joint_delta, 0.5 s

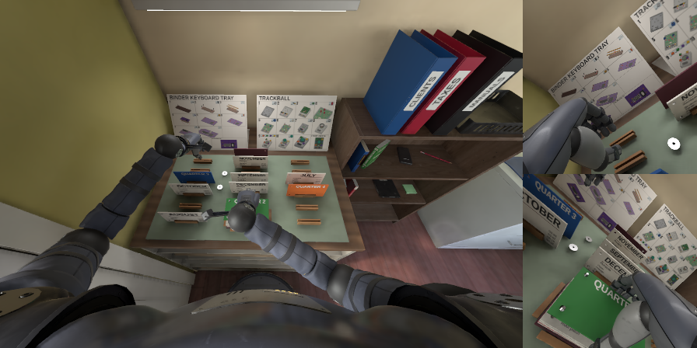R joints 12 1 -59 105 -23 -91 55, 403 60 93, 3 -3 -100, 100 0 3, 88, tips 15 -6 125, 21 97 125, 4 97 125, -13 96 121, -27 94 107. L joints 29 37 -31 99 21 -64 33, 620 255 174, 17 0 -99, -99 1 -17, 21, tips 15 -29 124, 21 -65 126, 4 -64 125, -13 -65 122, -27 -67 109. Torso joints 865. Base. Head 0 54. Camera 123 0 716, 58 0 -81, 0 -100 0

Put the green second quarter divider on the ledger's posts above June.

R491510494462495545525485t500503500i500499500m500501500r500498500l500501500 L500500500500500500500564t501535500i500465500m500466501r500465500l500469496 B500500500
